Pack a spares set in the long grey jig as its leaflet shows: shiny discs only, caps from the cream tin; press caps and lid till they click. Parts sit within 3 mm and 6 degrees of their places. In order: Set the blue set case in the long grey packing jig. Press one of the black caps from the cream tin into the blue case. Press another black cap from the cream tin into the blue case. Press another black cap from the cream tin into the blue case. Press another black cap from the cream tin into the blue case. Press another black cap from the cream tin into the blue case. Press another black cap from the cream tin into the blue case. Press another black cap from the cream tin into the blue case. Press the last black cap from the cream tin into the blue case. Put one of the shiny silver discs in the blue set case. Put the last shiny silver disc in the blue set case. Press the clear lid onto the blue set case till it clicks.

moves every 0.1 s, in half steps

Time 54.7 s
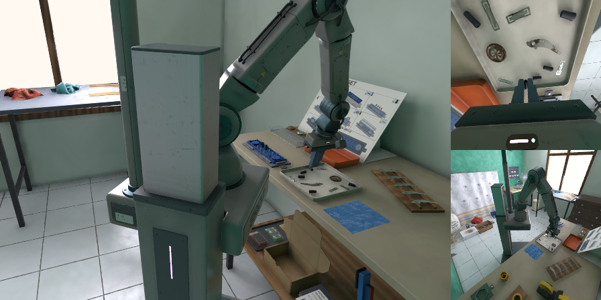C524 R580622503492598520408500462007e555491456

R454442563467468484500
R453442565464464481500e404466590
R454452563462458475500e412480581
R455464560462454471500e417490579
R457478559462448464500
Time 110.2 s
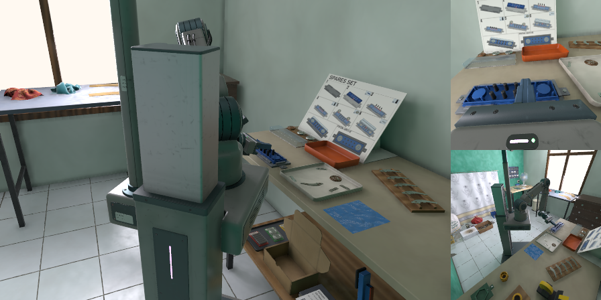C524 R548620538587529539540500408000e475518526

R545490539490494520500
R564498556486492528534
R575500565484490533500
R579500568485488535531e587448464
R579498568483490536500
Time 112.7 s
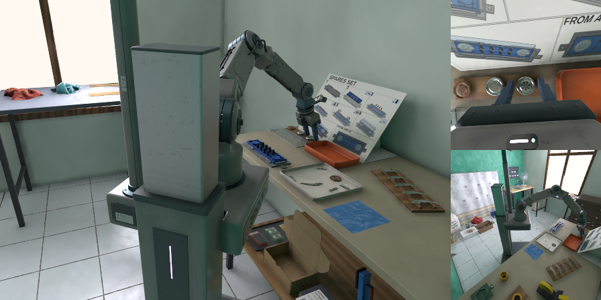C524 R601628583533593515541500409050e518530531

hold
hold
R502498499500500500497
hold
R500500500500500500497
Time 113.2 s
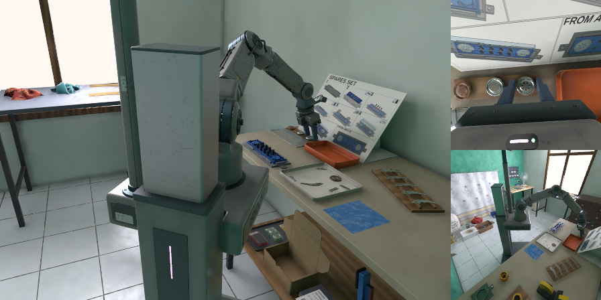C524 R601628583533593515541500409041e518530531

hold
R498500501500498500497
hold
R500500500500500500500
R500498500
R499480498
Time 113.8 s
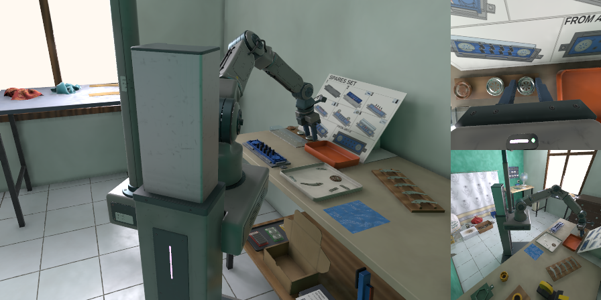C524 R601628583533593515541500409040e518530531

R493462492
R472464469
R449476444
R437486427
R430492420
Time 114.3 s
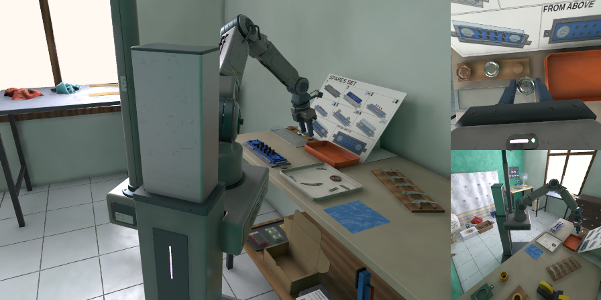C524 R592621573533593516541500409040e510516526

R429496417e467430459
R429496417498502501500e472434455
R429496417
R429498417
R429500417
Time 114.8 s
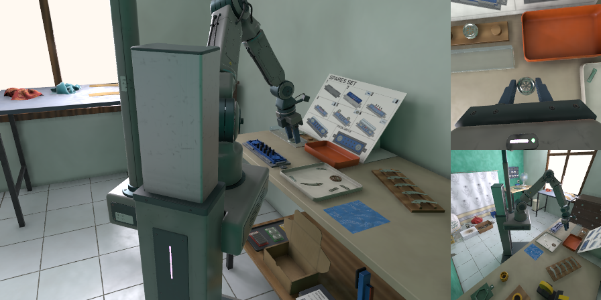C524 R572620550533593515541500409040e503498513

R431502416500502500500
R433502422
R440502430
R457510449498500501500
R474518469
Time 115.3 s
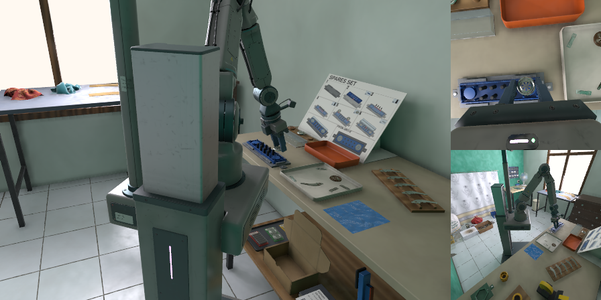C524 R556621531534593515540500408040e504487501

R489516487
hold
hold
hold
hold
R499510498
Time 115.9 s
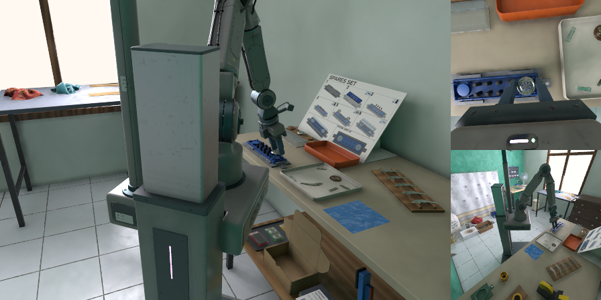C524 R555623529534593515540500408040e506487501

R497520497
R499520496
R499516498
hold
R501502502500500500505
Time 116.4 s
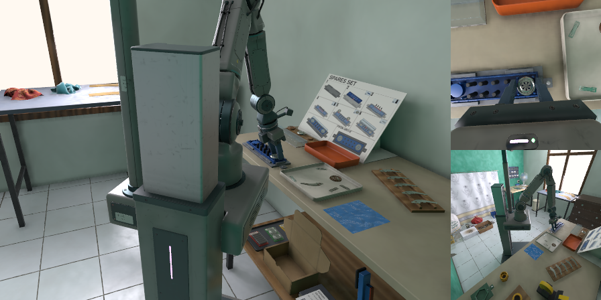C524 R554627529534593515540500408040e511489502

hold
R500496500
R503478503
R509462514500498500500
R525466548500492500500
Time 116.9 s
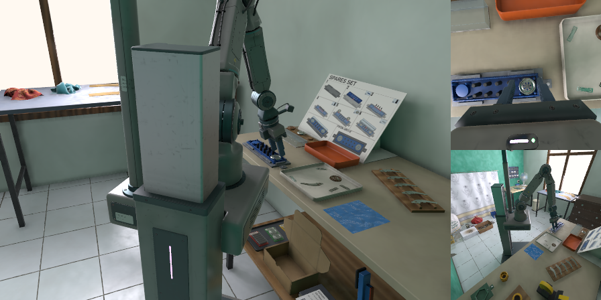C524 R555623530533593515540500409045e506488501

R545482582500486500503
R557492599500484500500e502534544
R561494604502482499500
R561494604502482499500
R560496606502482499500
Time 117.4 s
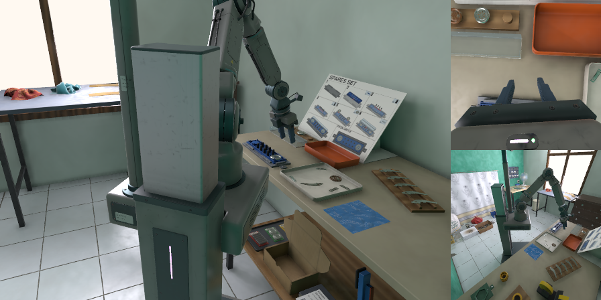C524 R569619556531593520554500416048e505497512

R558496607501482497500
R560496606502482499500
R560498606502482499500
R561500604502484499500
R560500600502484499500e552570533
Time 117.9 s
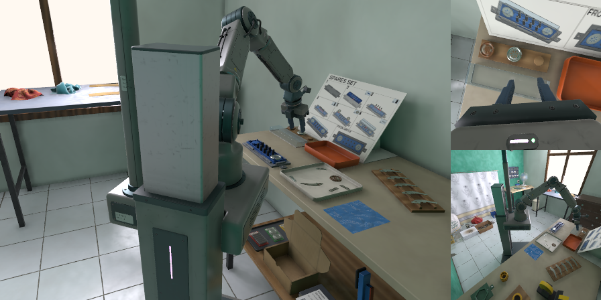C524 R585619584528593525567500426048e513514524

R555502593502484499500e556572527
R543512568502488499500e539566522
R523520543e519552519
R509514520502498499500e506528511
Re501508504
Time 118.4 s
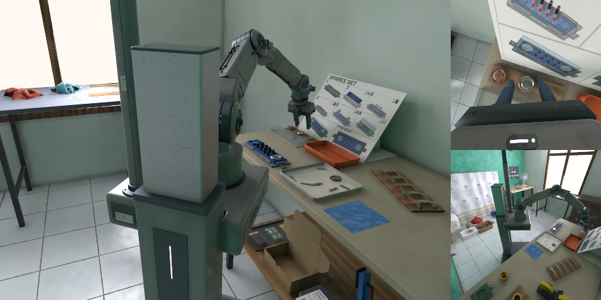C524 R595622600526593527573499432048e521529530

hold
R500500500
hold
hold
hold
R500508500500512500500
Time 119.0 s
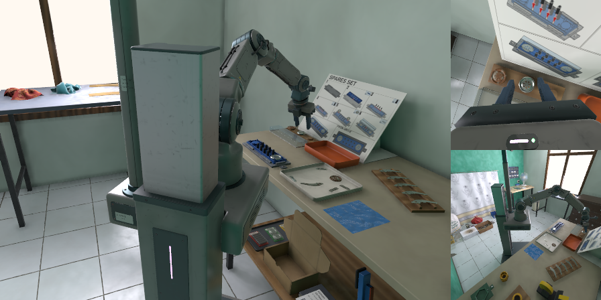C524 R595622600526593527572500431048e521529530

R501516497500526500500
R501522497500530500500
R501522497500526500500
R501520497500516500500
R500516500
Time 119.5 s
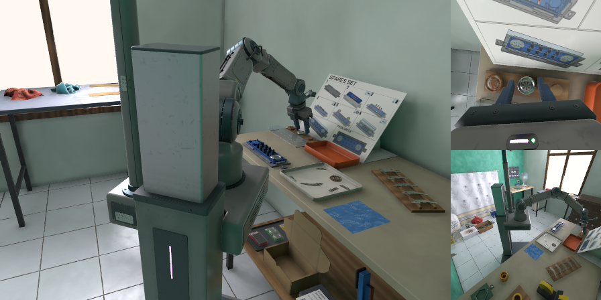C524 R595627600531593521557500418048e517535534

R501510497
R502504499500500500497
hold
hold
R499498498500500500497
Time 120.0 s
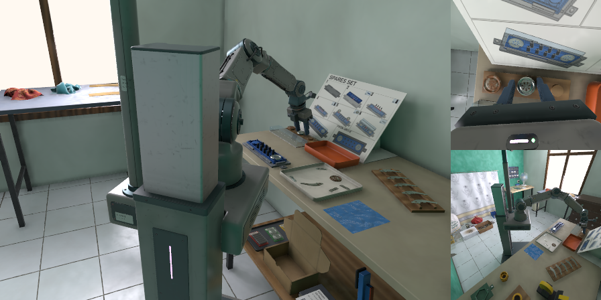C524 R595628600531593521556500417042e517536534

hold
R500500500500500500497
hold
R500500500500500500497
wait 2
R500496500
R497478499
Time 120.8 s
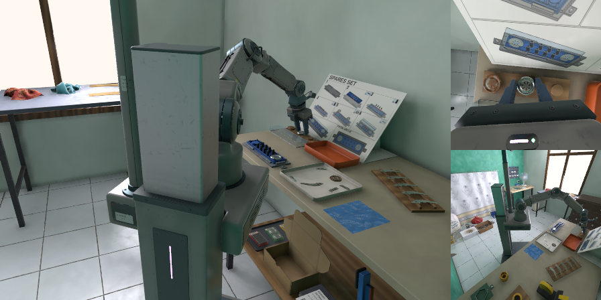C524 R595628599531593521556500417039e517536534

R487460494
R457464475500504500500
R425478456500508500500
R405488446500508500500
R399492442500510500500
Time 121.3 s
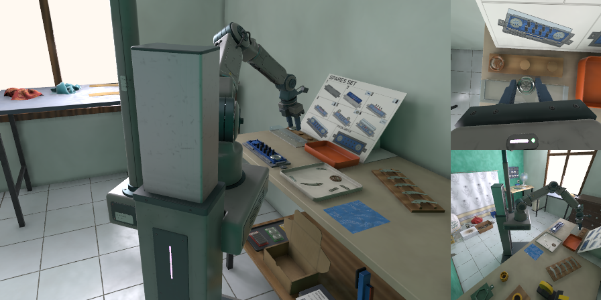C524 R581621591532593521553501415039e504522531

R398496438498510501500
R398498438497510499500
R401500439497510499500
R401500439498512501500e422462464
R403502440498512501500
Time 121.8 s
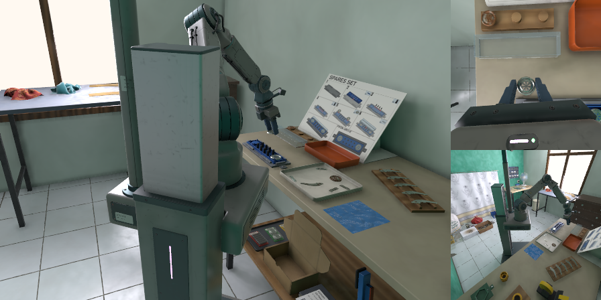C524 R554620575534593517545500411039e481509522

R411504446500510500500
R434512462500506500500
R460518476498504501500
R483514489
R495506498
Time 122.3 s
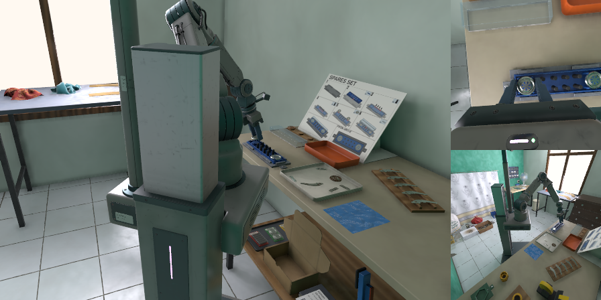C524 R538623566535593515540500408039e469507517

hold
R500500500
hold
hold
R498508501
R499516503
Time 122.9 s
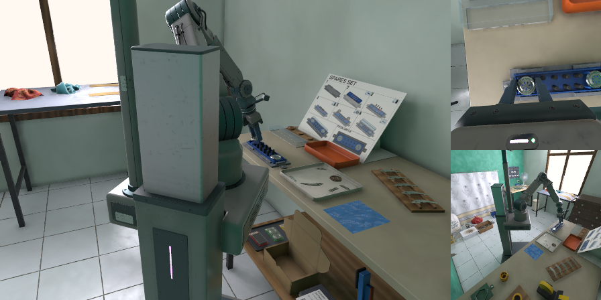C524 R538624566534593515540500408039e469507517

R501520502
R500516500
R500508500
R500502500500500500506
hold
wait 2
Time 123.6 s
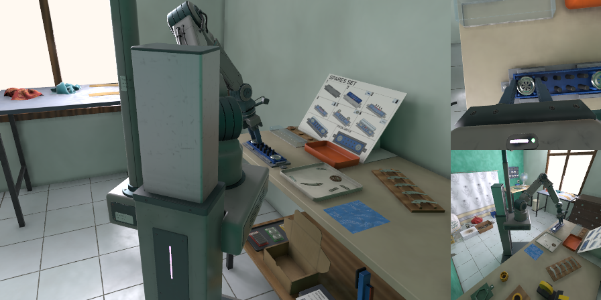C524 R538627566535593515540500408039e470509519

hold
hold
R500496500
R503480501500498500500
R508464504500490500500
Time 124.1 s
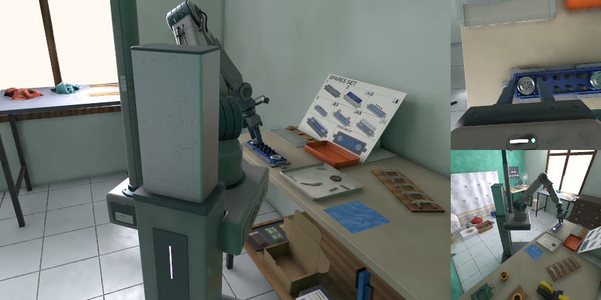C524 R538625566534593515540500409045e470508518

R527462518501466502500
R550470535501440502517
R566476545501426502500e646456481
R567478547500420500520e644474482
R565480547500418500500e641488481
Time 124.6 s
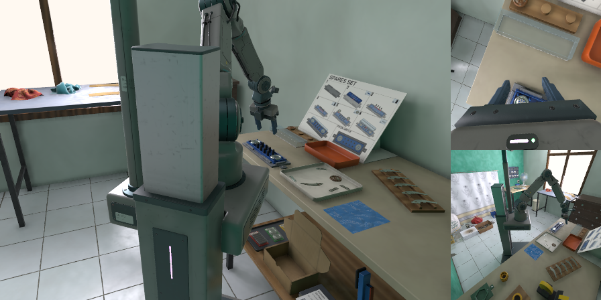C524 R551618575522593529581499442068e498498514

R566484549501418502500e638504482
R566490549501418502500
R564496550503418501500
R563498548501420502500
R561502542501426502500e575568521
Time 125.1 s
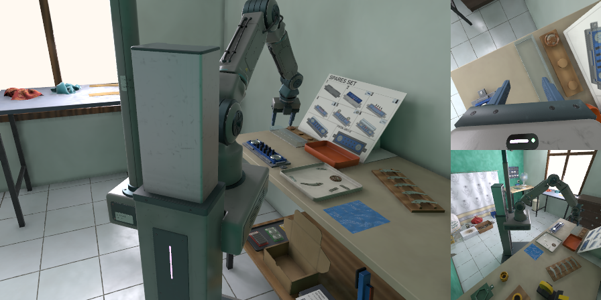C524 R567615587498593536600499506068e529505512

R547512530501444502500e550564523
R526522521503466501500e530550519
R511516509502484499500e514526510
hold
hold
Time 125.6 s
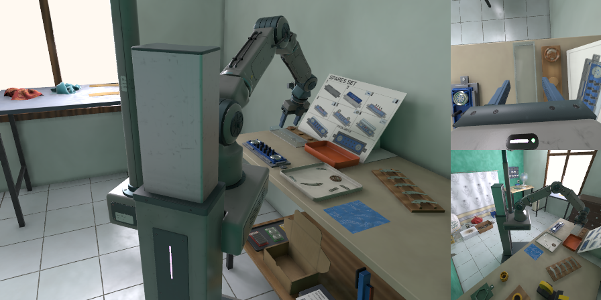C524 R575618593485593533591500542068e537516517

hold
hold
R501518496500504500497
R501536491
R500540494500504500500
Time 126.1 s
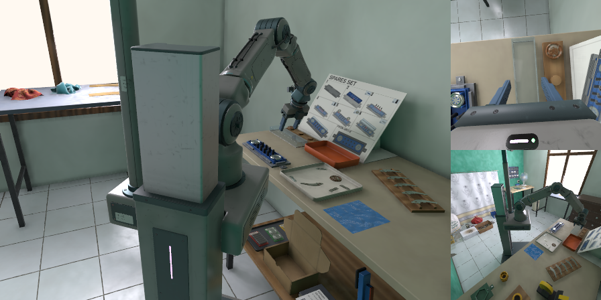C524 R575623592486593533591500540065e537517517

R499534498500502500500
R500534500
R500530500
R500518500
R502506499500500500460
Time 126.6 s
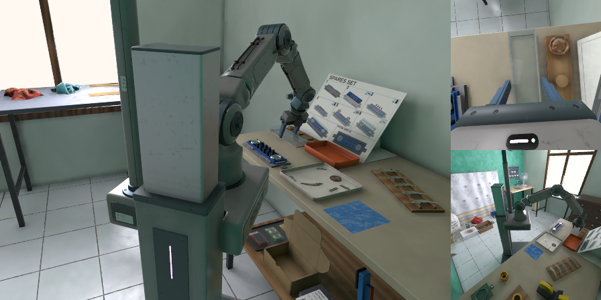C524 R575630592486593533592500540062e539521519

R500500500500500500460
R500500500500500500490
R500498500500500500490
R500494500500500500490
R500474500
R495454493
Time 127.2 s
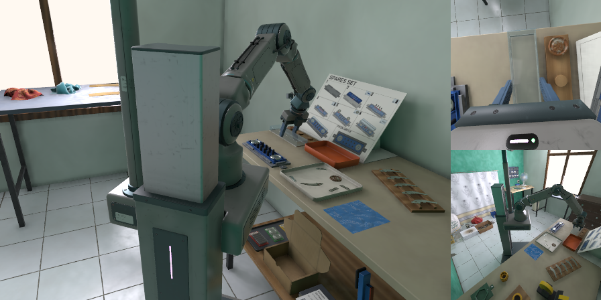C524 R575628592486593533592500540056e538520518

R476446468
R456452439
R441466417
R433482405
R429492400
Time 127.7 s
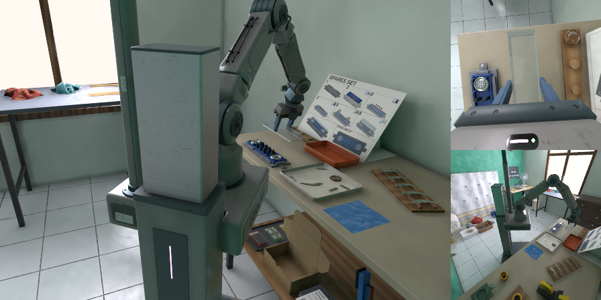C524 R563617575486593534592499540056e532501507

R429496398
R429502400e494448439
R434506408
R451512430
R470516455
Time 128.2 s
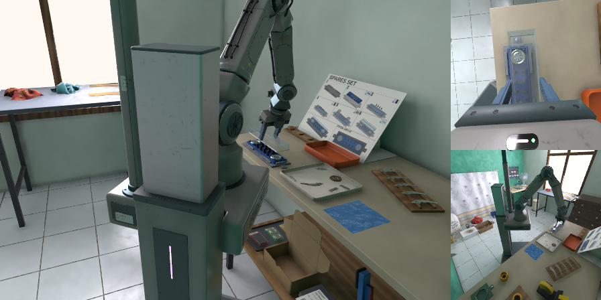C524 R547618552486593533592500540056e530488492

R486512477
hold
hold
hold
hold
